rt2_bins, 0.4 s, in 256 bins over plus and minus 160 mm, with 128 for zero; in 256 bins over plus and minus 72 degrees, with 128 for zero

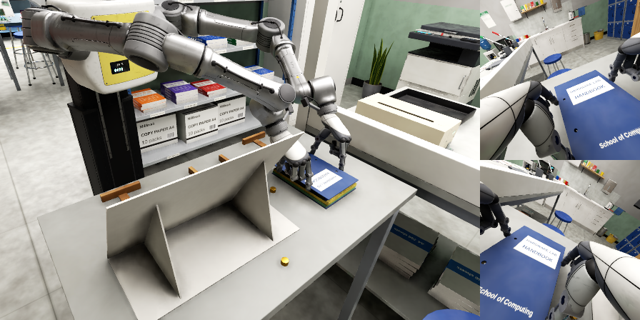R 780 53 41, 5 12 -99, 96 -30 1, 69, tips 9 -10 132, 17 103 136, 7 47 81, -11 43 72. L 815 209 40, -5 -26 -97, -98 17 0, 70, tips 9 10 132, 17 -106 136, 6 -47 81, -11 -43 71. Base. Camera 1054 -636 565, -48 69 -55, 81 59 4

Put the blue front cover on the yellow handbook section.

0 128 127 124 128 127 128 123 128 128 128 128 128 128 128 128 128 128 128 128 128 127 125 128 127 128 119 128 128 128 128 128 128 128 128 128 128 128 128 128 128 128
